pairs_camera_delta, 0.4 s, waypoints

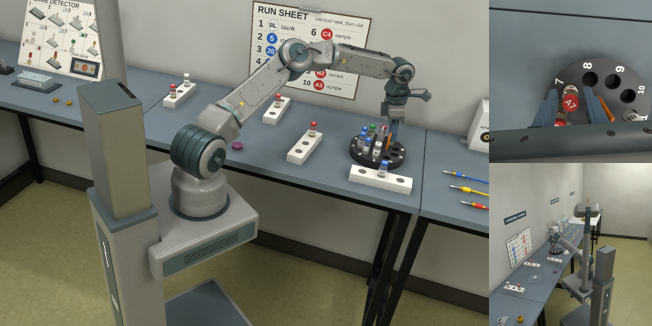R 489 -93 1460, 9 83 54, -20 55 -81, 35. Base. Camera 1651, 5 -82 -57

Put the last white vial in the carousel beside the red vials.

position x=-4 y=-45 z=-28 rotation rx=+0.0 ry=-0.9 rz=-0.5 | base forward=+0 left=+0 turn_left=+0.0
